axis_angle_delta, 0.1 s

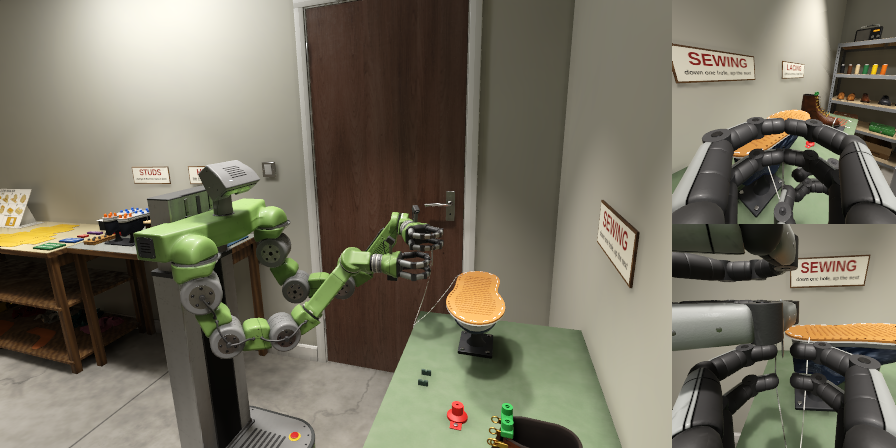R 667 153 1001, 100 9 0, 9 -100 0, 11, tips 18 -14 130, 18 14 130, -18 14 131, -18 -14 131. L 673 151 1076, 62 -79 0, -79 -62 0, 0, tips 18 6 132, 18 -5 132, -18 -6 131, -18 6 131. Base. Camera 890 -1037 1444, -40 89 -24, 92 40 -5

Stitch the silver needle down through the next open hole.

right position: -1.9 -1.5 -0.9; rotation: -0.24 0.63 -0.74 0.1; gripper: 1.1; index: 0.0 0.0 0.0; middle: 0.0 0.0 0.0; ring: 0.0 0.0 0.0
left position: 0.2 0.1 0.1; thumb: 0.0 -0.5 -0.3; index: 0.0 0.8 -0.5; middle: 0.0 0.6 -0.3; ring: 0.0 -0.6 -0.3
base: 0.0 0.0 0.0
